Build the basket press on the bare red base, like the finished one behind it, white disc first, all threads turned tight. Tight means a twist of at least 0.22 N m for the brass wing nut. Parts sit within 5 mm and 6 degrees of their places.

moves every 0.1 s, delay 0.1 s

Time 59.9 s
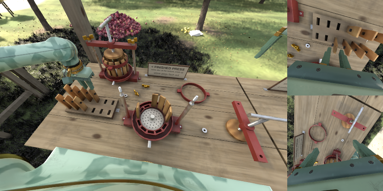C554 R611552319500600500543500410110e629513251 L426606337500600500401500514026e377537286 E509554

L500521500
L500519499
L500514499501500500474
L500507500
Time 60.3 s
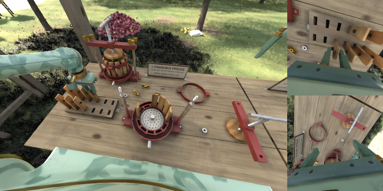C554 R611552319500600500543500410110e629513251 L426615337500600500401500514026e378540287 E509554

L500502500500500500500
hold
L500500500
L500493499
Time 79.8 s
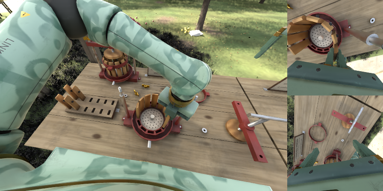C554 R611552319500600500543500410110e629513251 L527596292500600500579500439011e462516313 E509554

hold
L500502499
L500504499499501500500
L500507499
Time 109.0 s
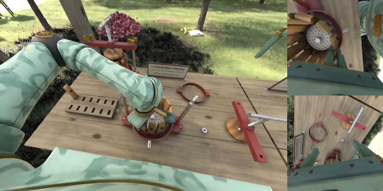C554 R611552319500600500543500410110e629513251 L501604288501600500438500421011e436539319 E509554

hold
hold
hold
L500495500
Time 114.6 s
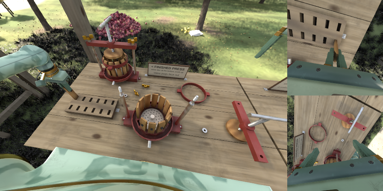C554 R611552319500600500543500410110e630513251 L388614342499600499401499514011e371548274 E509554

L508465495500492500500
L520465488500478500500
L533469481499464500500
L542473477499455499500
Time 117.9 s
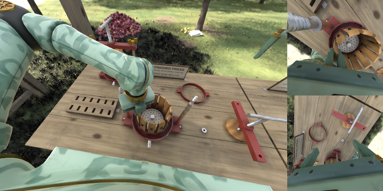C554 R611553319500600500543500410110e629514251 L495598297500600500593500538011e428525317 E509554

L499511500
L500512500
L500512500
L499510499
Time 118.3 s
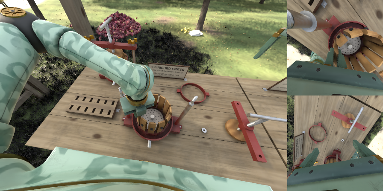C554 R611553319500600500543500410110e629514251 L495602297499600501593501538011e429528318 E509554

L500506499
hold
hold
L500500500500500500515
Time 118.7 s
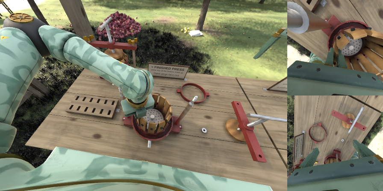C554 R611553319500600500543500410110e630514251 L495606297499600501593501538011e430530318 E509554

hold
hold
hold
R499500500500501500497 L499498499
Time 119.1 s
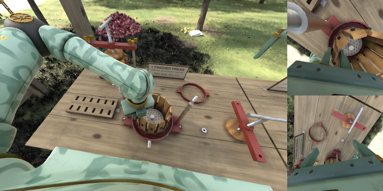C554 R611553319500600500543500410110e629514251 L495606297499600501593501538026e430530318 E509554

R496506503500504500500 L499490499
R491513508500509500491 L500480500
R483523515500516500500 L497467500
R477532521500523500491 L491457499e485471492
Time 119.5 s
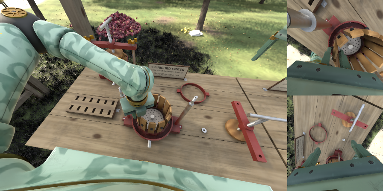C554 R609556321500600500537500407098e629515253 L495601297499600501593501538026e429526318 E509554

R474537523500528500500 L478458498
R474538524500531500491 L465465497499500499500
R474537524501534500500 L455473499
R473538524501538500491 L450482502
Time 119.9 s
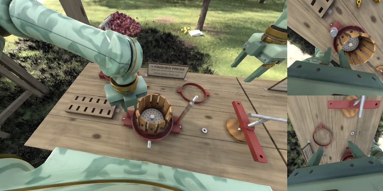C554 R598571331500600499497499400080e625521264 L485583296500600501593500538026e416514311 E509554

R473539524501541500500 L450492510
R474538524501542500492 L452501518
R475538525500543500500 L453509523e454527471
R474539524500544500492 L454514526
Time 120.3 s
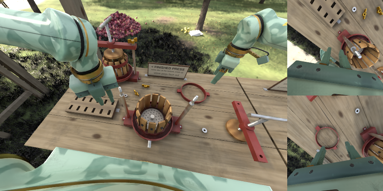C554 R587588342500600500440500420063e618531276 L464579300500600501593499538026e392517298 E509554

R474539524501544499500 L455516527500500500500
R474538525501542499494 L455517526
R475539524501539500500 L456518525
R476540523501534500500 L459517524
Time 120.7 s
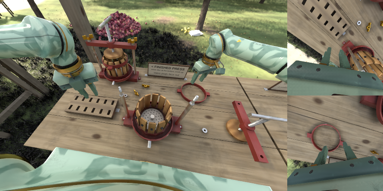C554 R575605352500600499404500474049e605543287 L445585312501600500593499538026e377528285 E509554

R479541521501524499500 L468513519
R483540518502514499500 L479509512
R490532512502507500500 L489504505
R496521505
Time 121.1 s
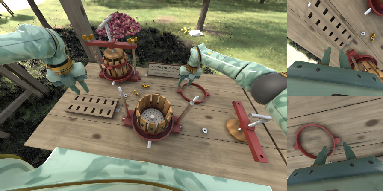C554 R566623361500600499401500512049e589554294 L431591320501600500593499538026e372533277 E509554

R500510501 L500500500
R501503500
hold
hold
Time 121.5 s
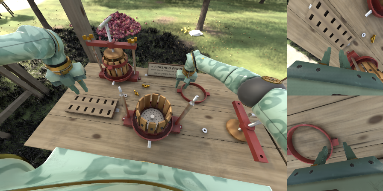C554 R564630363500600500401500514049e585558295 L430591320500600501593500538026e372533277 E509554

hold
hold
R500499500
R500498500
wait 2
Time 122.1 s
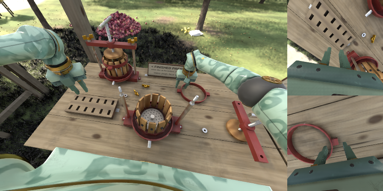C554 R564629363500600500401500514049e585558295 L430591320500600501593500538026e372533277 E509554

hold
R501505499
R502512499
R501519499
R501523499
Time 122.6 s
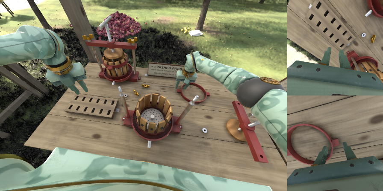C554 R565632363500600500401500514049e584559295 L430591320500600501593500538026e372533277 E509554

R501520499500500499500
R500514499500500499460
R500506500500500500460
R500502500500500500468
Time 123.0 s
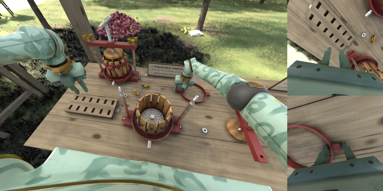C554 R565640362500600500401500514047e579563295 L430591320500600501593500538026e372533277 E509554

hold
R501500499
R501496499
R500490499
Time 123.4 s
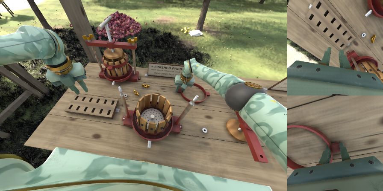C554 R565641362500600500401500514029e579564295 L430591320500600501593500538026e372533277 E509554

R496478495500496500500
R493469489500491499500
R488462481499484499500
R483459473499478499500
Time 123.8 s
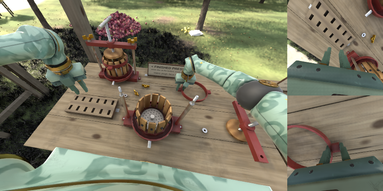C554 R564635361499600500400499510029e587559294 L430591320500600500593500538026e372533277 E509554

R481460469499475499500
R480461468499474500500e519479494
R480461468499473500500
R479461468499473499500
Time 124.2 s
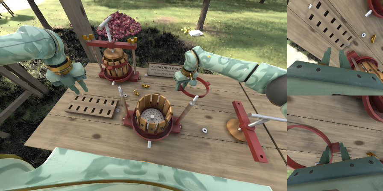C554 R557618350500600500403500476029e598550290 L430591320500600500593500538026e372533277 E509554

R478463466499474499500
R477465465500475499500
R476467464500475499500
R475469463500476500500
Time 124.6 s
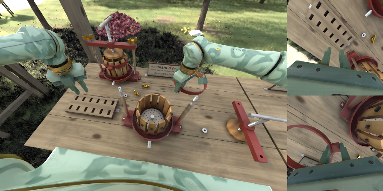C554 R546601334500600500423500436029e603540289 L430591320500600500593500538026e372533277 E509554

R473473462500478500500
R472476461500479499500
R471479460500480499500
R470482459501481500500
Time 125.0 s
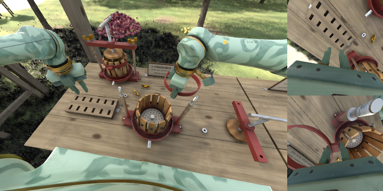C554 R534590317500600499450499414029e601533290 L430591320500600500593500538026e372533277 E509554

R469485459501483500500
R469488458500484500500
R469492458500486500500
R470498460501489500500
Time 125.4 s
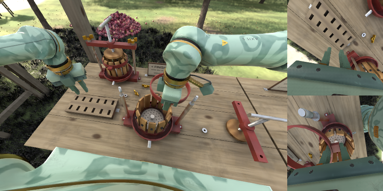C554 R521584299500600499474499403029e593529294 L430591320500600500593500538026e372533277 E509554

R475507465501493500500e470509511
R481514474501497500500e476515509
R489515485
R496511494501499500500
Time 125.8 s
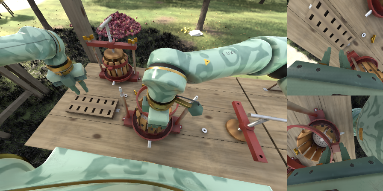C554 R510587284500600499485499401029e581533299 L430592321500600501593500538026e372533277 E509554

R499504499
hold
hold
hold
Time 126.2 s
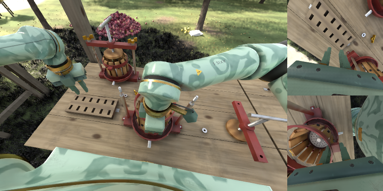C554 R509590283500600499486499401029e579535299 L430591321500600501593500538026e372533277 E509554

R501502502504500500500 L508495500499508500500
R501505503506501500500 L519489501500519500504
R501505503505501500500 L532482502500532500500
R500504501503500500500 L542476503500543500503
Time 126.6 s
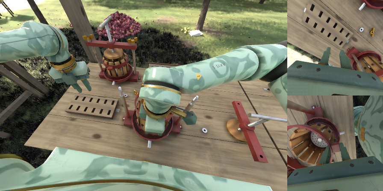C554 R509592284500600503485503401029e579535299 L436588321500600500598500518030e374532281 E509554

R500502500 L547474504500548500500
R501500500502500500500 L548474504500549500500
L548474503500549500500
L548476503500549500505
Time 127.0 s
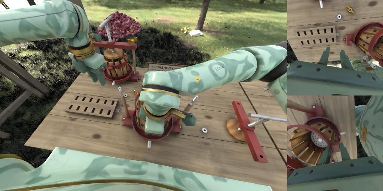C554 R509593284500600504485504401029e579535299 L456577323500600500585500447033e387526296 E509554

L550479505500549499500
L550483505500548499503
L550487505501549500500
L550492506501549500503
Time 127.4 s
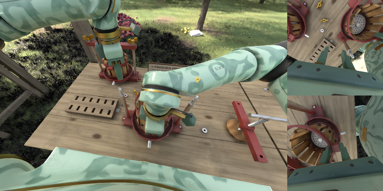C554 R509593284500600504485504401029e579535299 L478568325500600499525499403041e406523309 E509554

L551500507500550499500
L549508508500549499500
L542513508501549499500e544532510
L535516506501549499500e539536506
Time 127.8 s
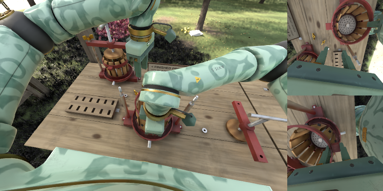C554 R509593284500600504485504401029e579535299 L498568329500600499459499409044e429528318 E509554

L527519505501549499500e531534502
L521522505501549499500e523530499
L517524504501549499500e517525498
L514526503501546499500e515527497
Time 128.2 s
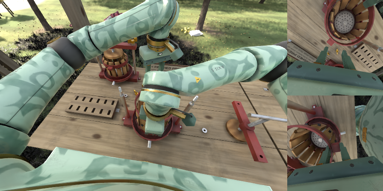C554 R509593284500600504485504401029e579535299 L512578331500600499404500471044e443543319 E509554

L509524502501532500500
L505520501501518500500
L501511500
hold
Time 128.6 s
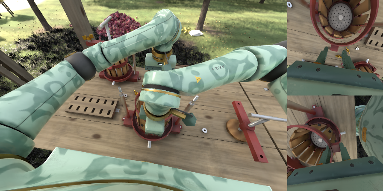C554 R509593284500600504485504401029e579535299 L516587332500600499401500513044e449553317 E509554

L500500500500500500500
L500500500
hold
hold
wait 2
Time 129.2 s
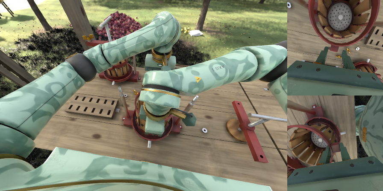C554 R509593284500600504485504401029e579535299 L516588332500600499401500513044e449554317 E509554

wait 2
L499499499e496493501
Le493484503
Le493479504
L500500500e494476504
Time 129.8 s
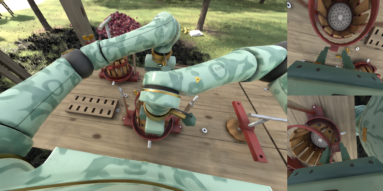C554 R509593284500600504485504401029e579535299 L516588332500600499401500514044e447551318 E509554

Le494478502
hold
hold
hold
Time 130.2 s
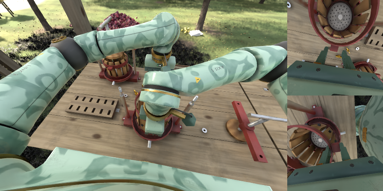C554 R509594284500600504485504401029e579535299 L516588332500600499401500514044e445543319 E509554

hold
L501504500501500499500
L502509499501501499500
L502513499
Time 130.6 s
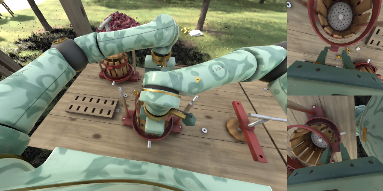C554 R509594284500600504485504401029e579535299 L516589332501600500401501514044e445544319 E509554

L502515499
L501514500501500500500
L500510500501500500460
L500505499500500500460
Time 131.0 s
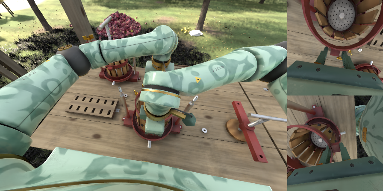C554 R509594284500600504485504401029e579535299 L516596332501600500401501515044e446548318 E509554

L500501500500500500467
hold
R499501500501500500515
hold
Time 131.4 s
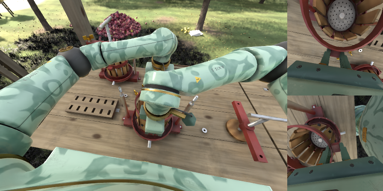C554 R509594284500600504485504401029e579536299 L516596332501600500401501515028e446549318 E509554

R500500500
hold
R500498499
R500493499
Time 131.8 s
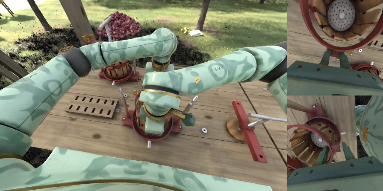C554 R509594284500600505485505401044e579535299 L516597332501600500401501515028e446549318 E509554

R500487500500501500500
R500485500500508500500
R499486499500517501500
R499492499499529501500
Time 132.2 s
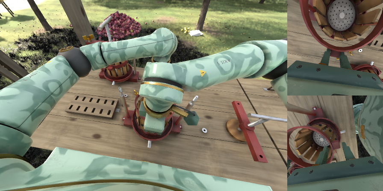C554 R509588284500600505476505403044e579533299 L516597332501600500401501515028e446549318 E509554

R500497499499539501500
R500500499500544501500e498517501
R499501498500544501500
R499501498500544501500
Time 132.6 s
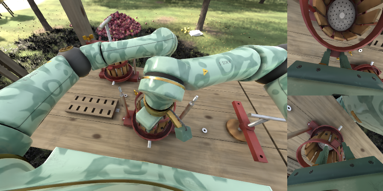C554 R509587284499600504425502434044e579537299 L516596332501600500401501515028e446549318 E509554

R499500498500544500500
R499501498499544501500
R499503499499541501500
R500508499500528500500e499517499
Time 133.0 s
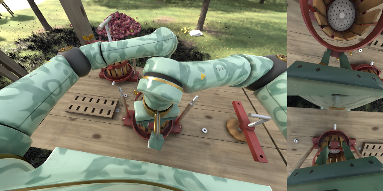C554 R509587283499600503400499496044e578544299 L516596332501600500401501514028e446549318 E509554

R500514499500514500500e499517498
R500516499500506500500
R500514500500502500460
R500508499501500500460
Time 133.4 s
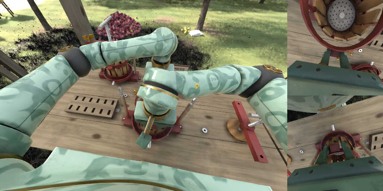C554 R508592283500600502401499517044e578551298 L516596332501600500401501515028e446549318 E509554

R500502499501499500464
L500499499
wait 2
R499499499 L500498499
R499497499500498500500 L500497499500499500500
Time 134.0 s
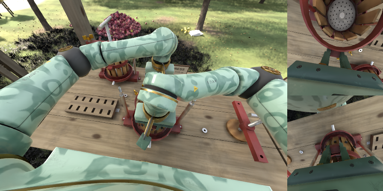C554 R509594283500600503401499517028e578552298 L516596332501600500401501515028e446549318 E509554

R499497497 L499497497500498500500
R499497495 L499497495
R499498494 L498498494
R498499494 L498500494
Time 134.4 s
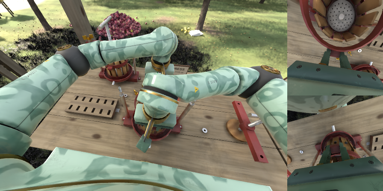C554 R509594282500600503401500516028e577551298 L516595330501600501401501514028e445548318 E509554

R499501495 L499501494
R499502496 L499503496
R500503498 L500504498
R500504500 L500504500
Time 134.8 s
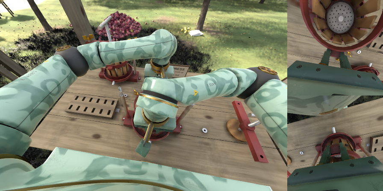C554 R508595280500600503401499515028e577552298 L515597329501600500401501513028e444549318 E509554

R500503500 L500504500
R499503499 L500504499
R499503499 L500504499
R500503499 L500504500
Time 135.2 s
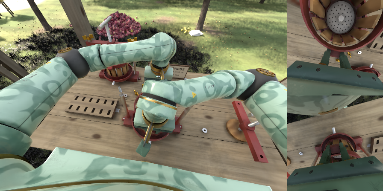C554 R508597280500600503401500515028e577553298 L515599329501600500401501513028e444550318 E509554

R500503500 L500504500
R500503500 L500504500
R500503499 L500504500
R500503499 L500505500
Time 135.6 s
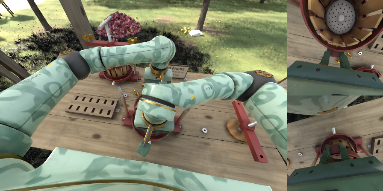C554 R508599280500600502401499515028e577555298 L515601329501600500401501513028e444552318 E509554

R500503499 L500505500
R499503499 L500504500
R499503499 L500504500
R500503499 L500504500
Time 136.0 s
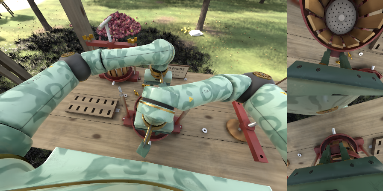C554 R508601280500600503401500515028e577556297 L515603329501600500401501513028e444553317 E509554

R500503499 L500504500
R500502499 L500504500
R500502499 L500504500
R500502499 L500503500
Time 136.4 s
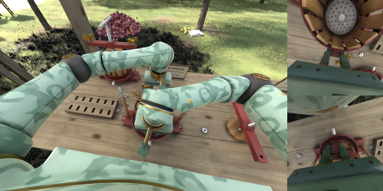C554 R508603280500600503401500515028e578557297 L515605329501600500401501513028e444555317 E509554

hold
hold
R500500500500500500500 L500500500500500500500
hold
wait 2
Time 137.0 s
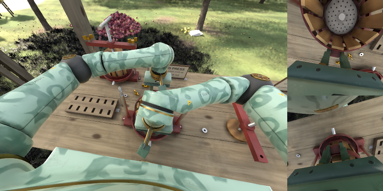C554 R508604281500600504401499515028e578557297 L515605329500600501401500513028e444555317 E509554

hold
R500499499500500500514 L500500499500500500514
hold
hold
hold
